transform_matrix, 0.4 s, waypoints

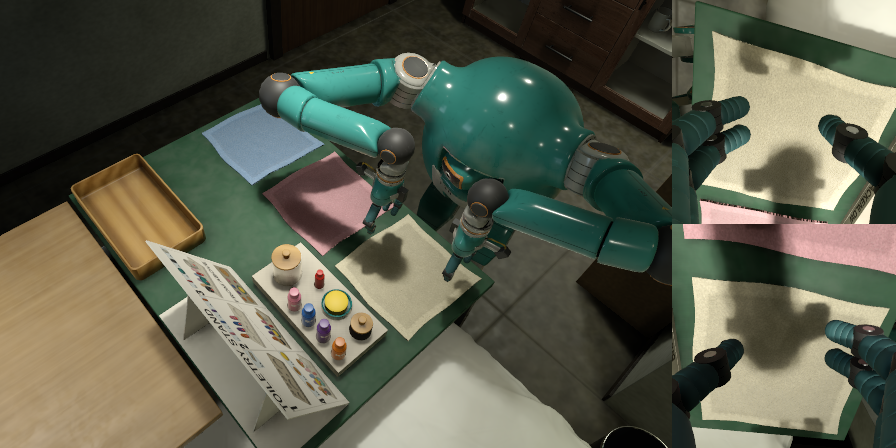R 371 -102 122, 0 0 -100, -100 2 0, 59, tips 0 -38 146, 12 37 147, -12 38 147. L 372 97 121, 0 0 -100, 100 1 0, 49, tips 0 34 146, 12 -32 147, -12 -32 147. Base. Camera 1014 193 1057, -49 -32 -81, -60 80 5
right matrix: -0.016 -1.000 0.002 0.371 -1.000 0.016 -0.003 -0.102 0.003 -0.002 -1.000 0.122; gripper: 0.059; thumb: 0.000 -0.038 0.146; index: 0.012 0.037 0.147; middle: -0.012 0.038 0.147
left matrix: -0.005 1.000 0.001 0.372 1.000 0.005 0.001 0.097 0.001 0.001 -1.000 0.121; gripper: 0.049; thumb: 0.000 0.034 0.146; index: 0.012 -0.032 0.147; middle: -0.012 -0.032 0.147
base: 0.000 0.000 0.000

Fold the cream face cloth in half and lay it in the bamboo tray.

right matrix: -0.019 -1.000 0.002 0.371 -1.000 0.019 -0.002 -0.102 0.002 -0.002 -1.000 0.122
left gripper: 0.050; index: 0.012 -0.033 0.147; middle: -0.012 -0.033 0.147
base: 0.004 0.017 -0.047
